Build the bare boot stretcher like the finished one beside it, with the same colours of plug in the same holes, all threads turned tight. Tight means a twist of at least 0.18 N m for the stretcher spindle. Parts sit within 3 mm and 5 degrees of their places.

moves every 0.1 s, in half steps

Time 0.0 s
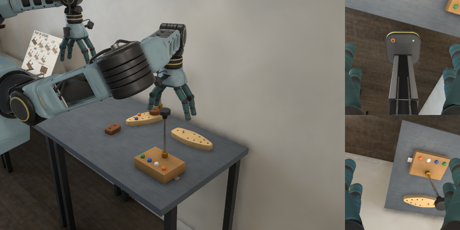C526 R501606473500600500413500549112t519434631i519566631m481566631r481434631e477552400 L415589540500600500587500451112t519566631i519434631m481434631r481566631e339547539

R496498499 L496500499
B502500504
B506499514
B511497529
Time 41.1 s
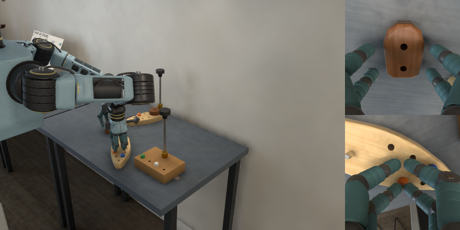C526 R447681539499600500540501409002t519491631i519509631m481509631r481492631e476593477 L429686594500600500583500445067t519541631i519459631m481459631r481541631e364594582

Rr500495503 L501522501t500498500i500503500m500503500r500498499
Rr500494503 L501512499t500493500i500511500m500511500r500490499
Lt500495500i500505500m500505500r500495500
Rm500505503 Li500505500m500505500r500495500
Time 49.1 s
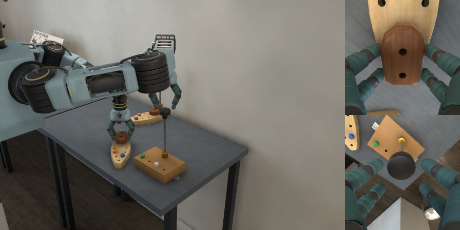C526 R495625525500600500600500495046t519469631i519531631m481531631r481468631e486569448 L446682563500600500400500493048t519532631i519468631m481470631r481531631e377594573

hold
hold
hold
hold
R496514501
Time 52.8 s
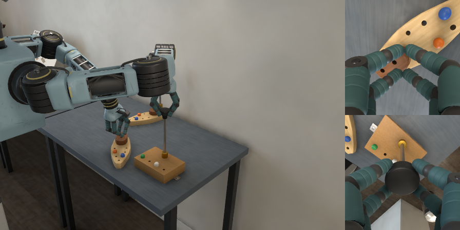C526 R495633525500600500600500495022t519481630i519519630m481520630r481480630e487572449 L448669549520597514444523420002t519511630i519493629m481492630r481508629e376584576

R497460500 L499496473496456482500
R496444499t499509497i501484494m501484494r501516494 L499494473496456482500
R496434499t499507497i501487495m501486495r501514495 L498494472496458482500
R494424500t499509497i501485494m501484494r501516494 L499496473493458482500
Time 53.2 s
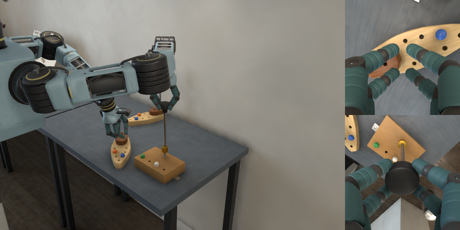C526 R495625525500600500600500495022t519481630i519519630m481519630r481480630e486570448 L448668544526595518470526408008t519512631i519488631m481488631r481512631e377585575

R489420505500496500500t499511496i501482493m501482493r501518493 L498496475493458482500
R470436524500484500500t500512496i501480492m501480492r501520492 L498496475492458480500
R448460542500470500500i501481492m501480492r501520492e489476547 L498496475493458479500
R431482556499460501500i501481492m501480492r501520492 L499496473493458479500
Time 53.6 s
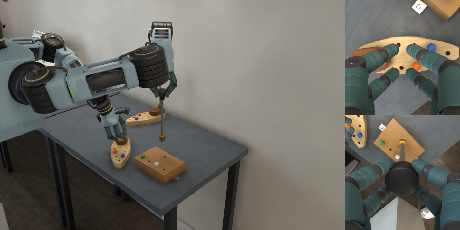C526 R491614528500600501600500504021t519481630i519519630m481519630r481480630e485565452 L449668539532592521498523403008t519512631i519488631m481488631r481512631e377587574

R427494560500458500500t499512496i501481492m501480492r501520492 L499496473492458480500
R427498560500458500500 L499496473490460479500
R427500560500456500500 L499496473490460479500
R426500558500456500500 L499496473489460477500
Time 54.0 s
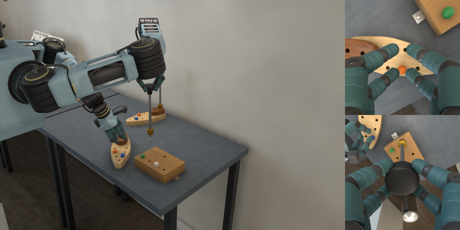C526 R478613539500600500595500530021t519481630i519519630m481519630r481480630e482564463 L449667535538589526525517405008t519512631i519488631m481488631r481512631e379591572

R426500558500456500500 L499496473489460477500
R426500558500456500500 L499500473488462476500
R427500560500456500500 L498508475489464477500
R427500560501456501500 L497524480492472483500
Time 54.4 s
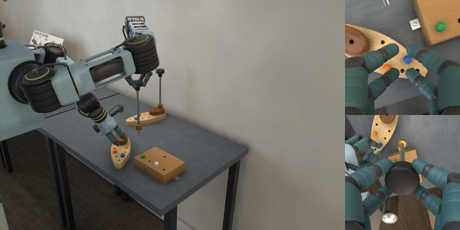C526 R466614550500600499584500555021t519481630i519519630m481519630r481480630e477564475 L450667530544585529549505413008t519512631i519488631m481488631r481512631e380596570

R427500560503458500500 L497536489495482489500
R426500558503458500500 L499530493
R427500557501458499500 L497516497
R437504550500462500500
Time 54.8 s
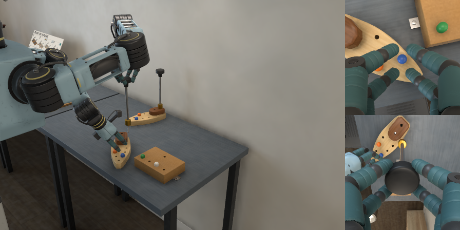C526 R453614561500600500566500575021t519481630i519519630m481519630r481481630e469565486 L450672529545584531556500417008t519512631i519488631m481488631r481512631e380600568

R447510540500470500500 L497500500
R466518525501480501500
R481522512
R494516503
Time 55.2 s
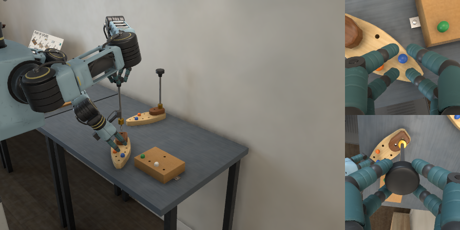C526 R446617566500600500555501584021t519481630i519519630m481519630r481481630e464567492 L449673529545584530556500417008t519512631i519488631m481488631r481512631e380600568

R499508499501498499500
hold
R497498497
hold
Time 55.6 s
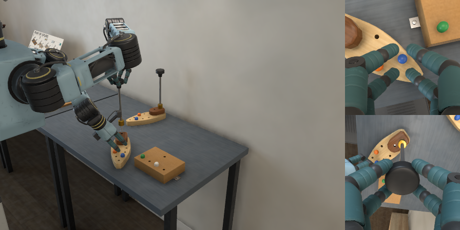C526 R446619567500600500554500584021t519481630i519519630m481519630r481481630e464567492 L450673529545584531556500417008t519512631i519488631m481488631r481512631e380600568

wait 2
R500496497
L500500497
hold
R499498496
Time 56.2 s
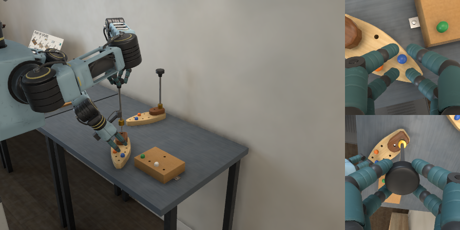C526 R446618566500600500554500584021t519481630i519519630m481519630r481481630e464567492 L450673529545584531556500417008t519512631i519488631m481488631r481512631e380600568

hold
hold
hold
R496504499
R494508500
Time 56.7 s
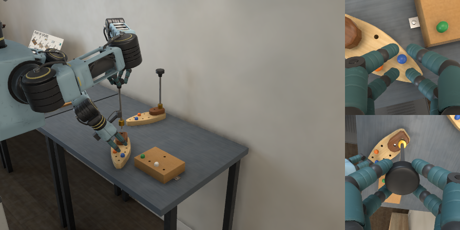C526 R446619566500600500554500584021t519481630i519519630m481519630r481481630e464567492 L450673529545584530556500417008t519512631i519488631m481488631r481512631e380600568

R496512499
R499512499
R499508499
hold
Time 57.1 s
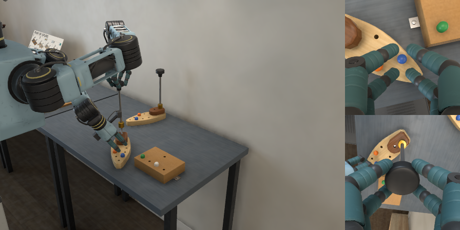C526 R446621567500600500554500584021t519481630i519519630m481519630r481481630e464569492 L450673529545584530556500417008t519512631i519488631m481488631r481512631e380600568

hold
R497498497
hold
R497500497 L499500499
R499510499 L499512499
R499522499e499506501 L499526499
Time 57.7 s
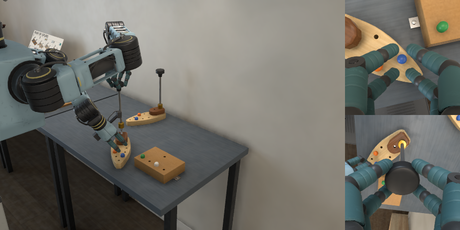C526 R446622567500600500554500584021t519481630i519519630m481519630r481481630e464569492 L450673529545584531556500417008t519512631i519488631m481488631r481512631e380601568

R499528499e499510504 L499536499
R497528497e500510503 L497536497
R500522497 L497530497
R500518497 L497522500
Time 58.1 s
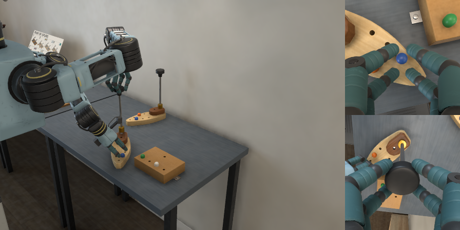C526 R446627567500600500554500584021t519481630i519519630m481519630r481481630e464570492 L450680529545584531556500417008t519512631i519488631m481488631r481512631e380604566

R500510497 L499518499
L499516499
Lr500501501
L497512500
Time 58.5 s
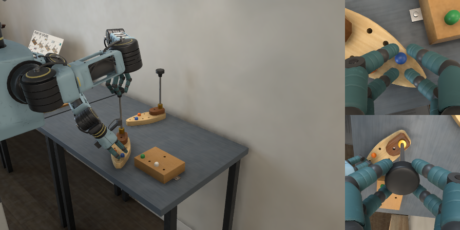C526 R446628566500600500554500584021t519481630i519519630m481519630r481481630e465571492 L450681528546584531556500417008t519512631i519488631m481488631r481510630e380605565

Lr500502502
hold
Lm500501501r500503503
R499500499500508500500t499510496i501483493m501483493r501518493 Lr500504503
R499500499500544500500t499508497i501487495m501486495r501514495
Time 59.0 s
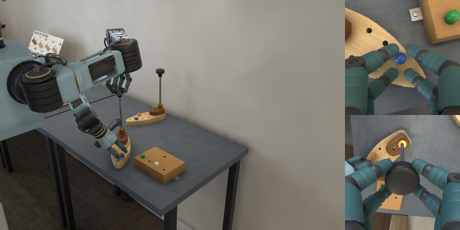C526 R446629566500600500555500583021t519481630i519519630m481519630r481481630e465571492 L450681528546584530556500417008t519512631i519488631m481487631r481510630e380605566

R499500499500586500500t499506498i501489496m501488496r501512496 Lr500505503
R499500499500614500500t500505499i501491497m501490497r501510497 Lr500506503
R499500499500626500500t500504499i501492498m501491497r501509497 Lm500502500
R500500497500630500500i501493498m501492497r501508497 Lr500507503
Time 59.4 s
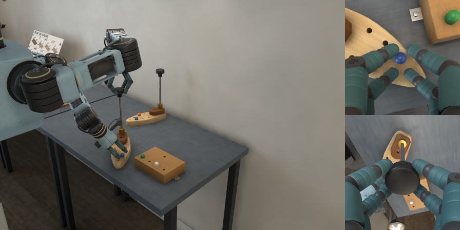C526 R446628566500600500592500538023t519480630i519519630m481520630r481480630e464571492 L450681528546584530556500417008t519512631i519488631m481487631r481510630e380605566

R500500497501630501500t499503499i501493498m501492498r501507498
R500500497501630501500i501493498m501493498r501507498
R500500497500628500500i501494498m501493498r501506498e496488501 Lr500508503
R500500497500628500500i501494498m501493498r501506498
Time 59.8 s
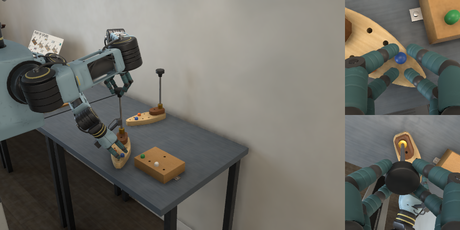C526 R446629566500600500592500460023t518480630i519520630m481520630r481480630e464569492 L450681528546584530556500417008t519512631i519488631m481488631r481510630e380605566

R499500499500628500500i501494498m501493498r501506498 Lr500508504
R499502499500628500500 Lr500508504
R500500497500628500500i501494498m501493498r501506498 Lr500509504
R500500497500628500500t500503500i501494499m501493499r501506499
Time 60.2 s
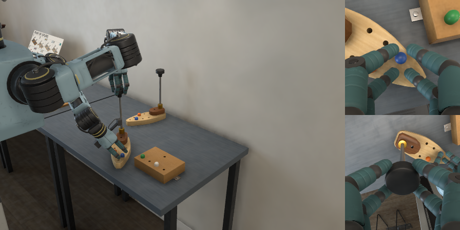C526 R446629566500600500537500407023t518480630i519520630m481520630r481480630e464567492 L450681528546584530556499417008t519512631i519488631m481488631r481510631e380605566

R500500497500628500500i501495499m501494499r501506499
R499500499500628500500i501495499m501494498r501506498 Lr500510504
R499502499500628500500
R499502499500628500500e493488504 Lr500511504
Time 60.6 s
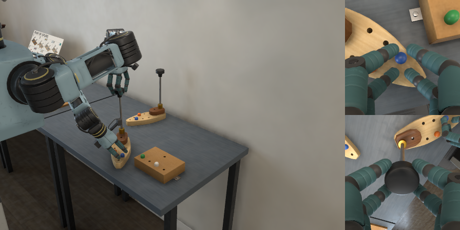C526 R446629566500600500460500408024t519479631i519519630m481520630r481480630e463566492 L450681528546584530556499417008t519512631i519488631m481488631r481510631e380605566

R499502499500628500500
R499502499500628500500
R499502499500628500500 Lr500511504
R500502500500628500500 Lm500501499r500512504
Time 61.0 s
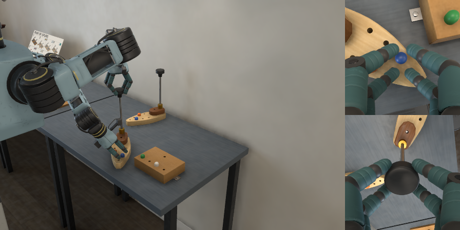C526 R446629566501600500407501464023t519479631i519519630m481520630r481479630e462563492 L450681528546584530556499417008t519512631i519488631m481488631r481511631e380605566

R500502500500630500500i501496499m501495499r501506499
R499500499501630501500e491484503
R499500499501628501500 Lm500499500
R499502499501628501500 Lr500513504
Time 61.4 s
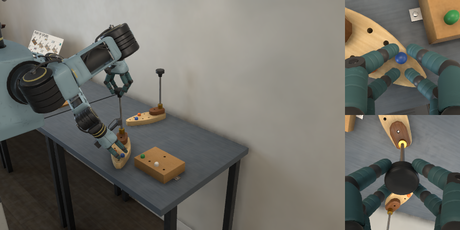C526 R446629566500600500409500541023t519479631i519519630m481520630r481479631e461560492 L450681528546584530556499417008t519512631i519488631m481489630r481511631e380605566

R500502500500620500500t500503499i501497499m501496499r501505499
R499502499500586500500t500501500i500499500m500499500r500502500
R499502499500538500500t500499500i500501500m500501500r500499500
R499502499500470500500t500496500i500503500m500503500r500497500 Lr500513505
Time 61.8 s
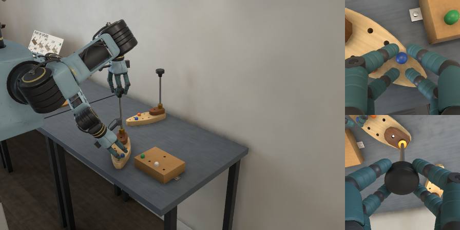C526 R446629566500600500445500583025t519479631i519520630m481520631r481479631e460558492 L450681528546584530556499417008t519512631i519488631m481489631r481512631e380605566

R500502500500414500500t500496500i500504500m500504500r500496500
R500502500500378500500
R501500501500366500500
R501500499500364500500
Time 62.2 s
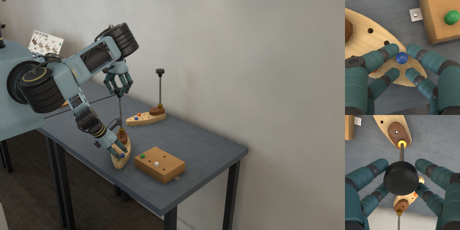C526 R446629566500600500406500535032t519475631i519523630m481524631r481475631e461561492 L450681528546584530556499417008t519512631i519488631m481488631r481512631e380605566

R501500499500366500500i500501500m500501500
R501500499500366500500t500499500i500501500
R501500499500364500500i500502500m500501500r500499500
R499500499500364500500m500501500
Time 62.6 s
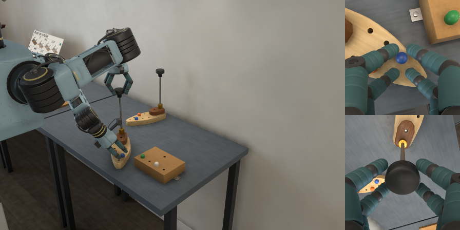C526 R446629566500600500411500455034t519475631i519524630m481525631r481475631e463564492 L450681528546584530556499417008t519512631i519488631m481488631r481512631e380605566

R500500497500364500500
R500500497500366500500e501506501
R501500499500366500500
R501498499500364500500
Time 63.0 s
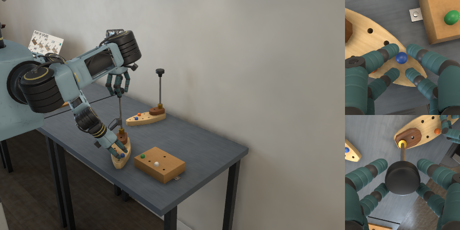C526 R446629566500600500473500404035t519474631i519526630m481525631r481474631e463566492 L450681529546584530556499417008t519512631i519488631m481488631r481512631e380605566

R500498500500364500500
R501500499500364500500
R501500499500364500500 Lr500514504
R501500499500364500500
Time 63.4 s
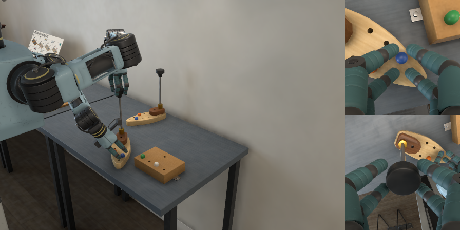C526 R446629566500600500554500416035t519474631i519526630m481525631r481474631e464568492 L450681529546584530556499417008t519512631i519488631m481488631r481512631e380605566

R500500497500364500500
R499500499500366500500
R500500500500366500500
R501500499500364500500
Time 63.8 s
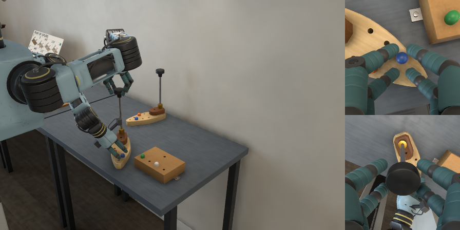C526 R446629566500600500599500483035t519474631i519526630m481525631r481474631e464570492 L450681529546584530556499417008t519512631i519488631m481488631r481512631e380605566

R501500499500364500500
R500500497500364500500
R500500497500364500500
R501500499500364500500
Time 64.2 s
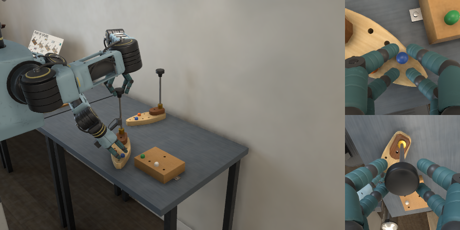C526 R446629566501600500578499562035t519474631i519526630m481525631r481474631e465572492 L450681529546584530556499417008t519512631i519488631m481488631r481513631e380605566

R500500500499366501500t500504500i500496500m500496500r500505500
R500500500499366501500
R500500500500372500500t500504500m500496500r500505500 Lr500512504
R501500499500410500500i500496501m500496501r500499500
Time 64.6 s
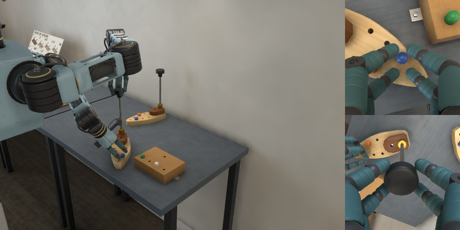C526 R446629566500600500508500600028t519478631i519522630m481522631r481477631e465573492 L450681529546584530556499417008t519512631i519488631m481488631r481513631e380605566

R501500499500454500500t500499501m500496501
R501500499i500496500m500496500
Rt499501499i500498499m500498499r500504499
Rt499506498i500494498m500494498r500509498
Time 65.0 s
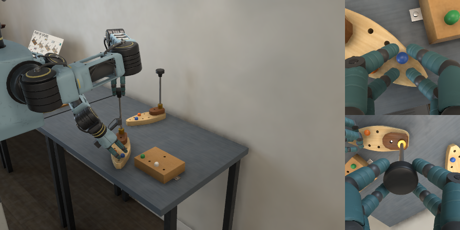C526 R446629566500600500488500599026t519477631i519520631m481520631r481477631e465573492 L450681529546584530556499417008t519512631i519488631m481488631r481513631e380605566

Ri500497498m500496498r500508498
Rt500505499r500506499
R501500499500526500500t500504499i500496499e499492499
R500500500500570500500m500495498r500504499 Lr500512504
R500500500500608500500
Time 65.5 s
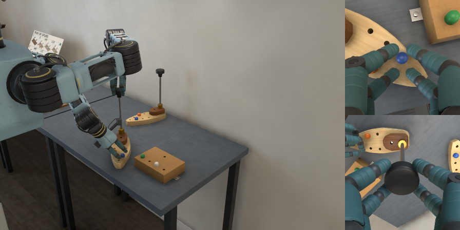C526 R446629566500600500504500600025t519479631i519520630m481520631r481478631e465572492 L450681529546584530556499417008t519512631i519488631m481488631r481512631e380605566

R500500500500628500500
R500500497500634500500t500504499i500495499m500493499r500505499 Lr500512505
R500500497500634500500t500505499i500494498m500492498r500506498
R500500497501634499500
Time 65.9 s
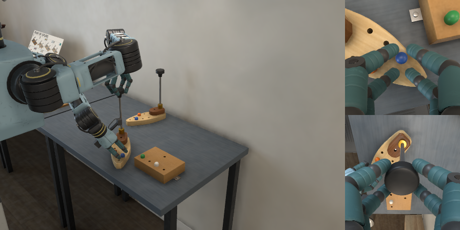C526 R446629566500600500574500567024t519479631i519520631m481520631r481479631e465571492 L450681528546584530556499417008t519512631i519488631m481488631r481511631e380605566

R500500497501634499500i500493498
R500500497501636499500
R500500497501636501500e499488499 Lr500513504
R501500496501636501500
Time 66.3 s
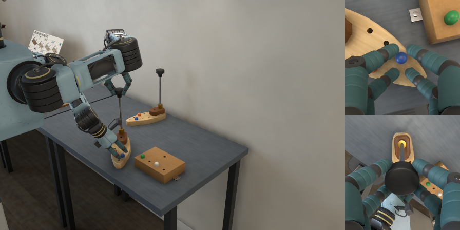C526 R446629566500600500600500490024t519479631i519520631m481520631r481479630e465570492 L450681528546584530556499417008t519512631i519488631m481488631r481511631e380605566

R501500496500636500500
R500500497500634500500 Lr500514504
R499500496500634500500
R499500496500634500500
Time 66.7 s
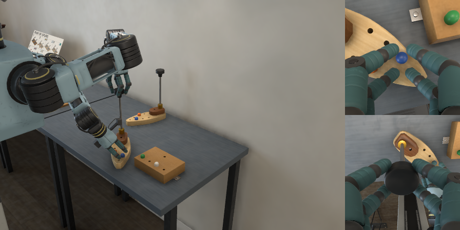C526 R446629566500600500560500420024t519479631i519519630m481520631r481479630e464568492 L450681528546584530556499417008t519512631i519488631m481488631r481512631e380605566

R499500496500636500500
R497500497500636500500
R497500497500636500500
R497500497500634500500e491484506
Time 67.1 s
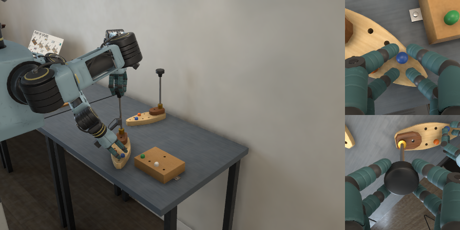C526 R446629565500600500481500402024t519479631i519519630m481519631r481478630e464566491 L450681528546584530556499417008t519512631i519488631m481488631r481512631e380605566

R499500499500634500500
R499500499500636500500
R499500499500636500500 Lr500512503
R497500500500636500500
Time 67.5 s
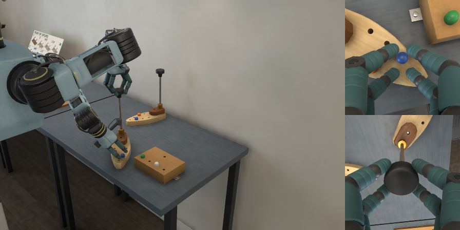C526 R445629565500600500415500448024t519479631i519519630m481519631r481478631e463563492 L450681528546584530556499417008t519512631i519488631m481488631r481513631e380605566

R499500501500634500500
R499500501500634500500
R500500500500634500500
R500500500500636500500
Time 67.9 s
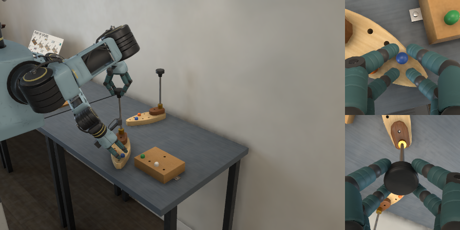C526 R445629566500600500404500528024t519479631i519519630m481519631r481478631e461561492 L450681528546584530556499417008t519512631i519488631m481488631r481512631e380605566

R500500500501636499500
R500500500501612499500t500503499i500497499m500496499r500503499
R500500500501568501500t500501500i500501500m500501500r500501500e491488503
R499500499501506501500t500498500i500502500m500502500r500498500 Lr500511505
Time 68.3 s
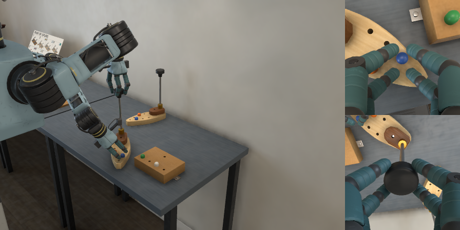C526 R445629566500600500443500582025t519478631i519519630m481520631r481478631e460559493 L450681528546584530556499417008t519512631i519488631m481488631r481513631e380605566

R499500499500440500500t500496500i500504500m500504500r500496500
R500500497500394500500
R503500497500372500500
R504500499500366500500i500503500m500503500
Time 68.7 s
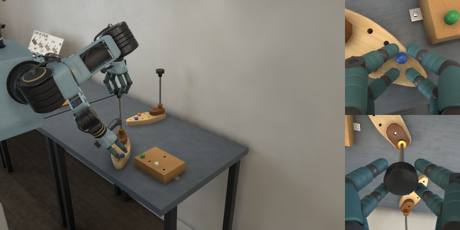C526 R445629566500600500411500545032t519475631i519523631m481523631r481474631e461560492 L450681528546584530556499417008t519512631i519488631m481488631r481512631e380605566

R503500497500364500500r500501500
R501500499500364500500i500502500
R501500499500364500500i500502500r500500501
R501500499499364499500 Lr500513504
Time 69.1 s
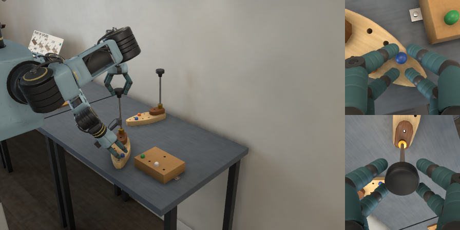C526 R445629566500600500407500464034t519474631i519525631m481525631r481475631e463563492 L450681528546584530556499417008t519512631i519488631m481488631r481511631e380605566

R499500499500364500500
R500500500500364500500
R501500499500366500500 Lr500514504
R501500499500366500500
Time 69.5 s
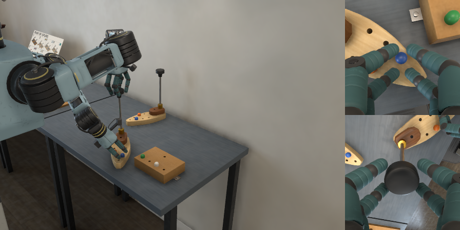C526 R445629566500600500464500407035t519474631i519526631m481526631r481474632e464566492 L450681529546584530556499417008t519512631i519488631m481488631r481511631e380605566

R500500497500366500500
R499500499500364500500
R501500499500364500500
R501500499500364500500
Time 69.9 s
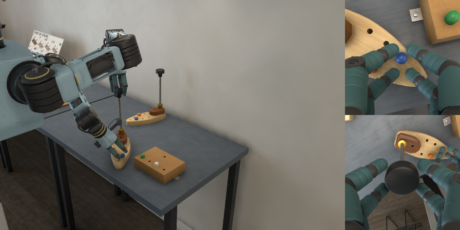C526 R445629566500600500545500411035t519474631i519526631m481526631r481474632e464568492 L450681529546584530556499417008t519512631i519488631m481488631r481512631e380605566

R501500499500364500500e500502500
R499500499500364500500
R499500499500364500500
R500500497500364500500
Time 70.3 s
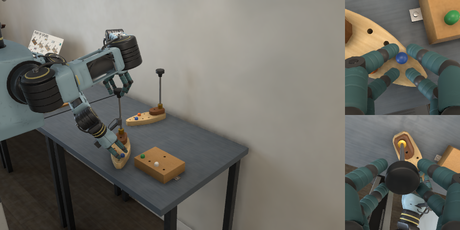C526 R445629566501600500597499474035t519474631i519526631m481526631r481474632e464569492 L450681529546584530556499417008t519512631i519488631m481488631r481512631e380605566

R501500499500366500500
R501500499500366500500
R501500499499364501500
R501500499499364501500
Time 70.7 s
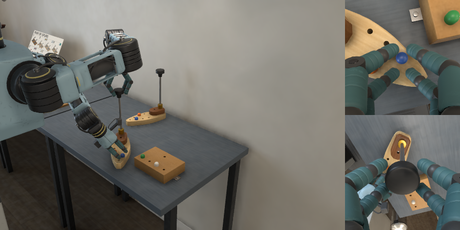C526 R445629566500600500584500554035t519474631i519526631m481526631r481474632e465571492 L450681528546584530556499417008t519512631i519488631m481488631r481512631e380605566

R501500499500364500500
R500500500500364500500t500505500i500496500m500495500r500506499
R499500499500364500500
R500500497500390500500
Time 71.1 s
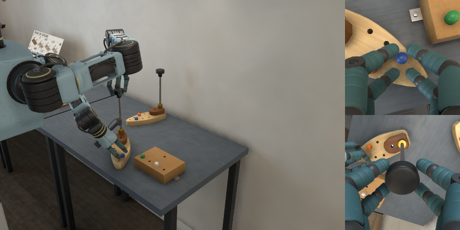C526 R445629566500600500516500599030t519478631i519524631m481523631r481477631e465573492 L450681528546584530556499417008t519512631i519488631m481488631r481512631e380605566

R501500499500434500500t500504500i500496500m500495500r500505500
Rt499499500i500496500m500501500r500505500 Lr500513505
Rt499501500i500498500m500498500r500502500
Rt499504499i500494499m500493498r500506498
